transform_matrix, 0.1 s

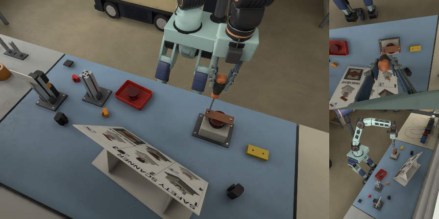R 485 244 1098, 1 -1 -100, -15 99 -1, 31. Base. Camera 922 234 1573, -49 -20 -84, -37 93 0
matrix: -0.988 -0.154 0.009 0.485 -0.154 0.988 -0.007 0.244 -0.007 -0.008 -1.000 1.098; gripper: 0.031
base: 0.000 0.000 0.000

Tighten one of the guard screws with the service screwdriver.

matrix: -0.948 0.319 0.001 0.486 0.319 0.948 0.002 0.245 -0.001 0.002 -1.000 1.095; gripper: 0.000
